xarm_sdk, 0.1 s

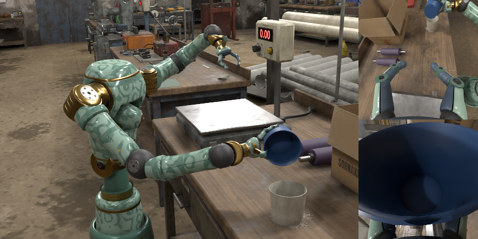R 615 -20 200, 62 78 5, 11 -3 -99, 82, tips 0 -45 97, 0 49 96. L 340 308 342, 66 -44 -61, -66 -73 -18, 36, tips 0 24 97, 0 -22 97. Camera 966 -1126 632, -49 82 -30, 86 50 -5
right.set_servo_cartesian([615.3, -20.4, 199.6, -87.2, -5.9, -38.9])
right.set_gripper_position(840)
right.move_thumb(0.0, -44.6, 97.1)
right.move_index(0.0, 48.5, 96.0)
left.set_servo_cartesian([340.3, 308.4, 342.4, -163.1, -50.6, -55.1])
left.set_gripper_position(366)
left.move_thumb(0.0, 24.3, 96.6)
left.move_index(0.0, -22.5, 97.0)

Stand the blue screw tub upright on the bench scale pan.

right.set_servo_cartesian([601.2, -12.8, 198.9, -91.3, -14.8, -37.1])
right.set_gripper_position(688)
right.move_thumb(0.0, -11.5, 97.1)
right.move_index(0.0, -4.2, 91.4)
left.set_servo_cartesian([371.1, 291.4, 339.0, -167.9, -47.6, -49.4])
left.set_gripper_position(267)
left.move_thumb(0.0, 21.3, 96.6)
left.move_index(0.0, -21.5, 97.0)
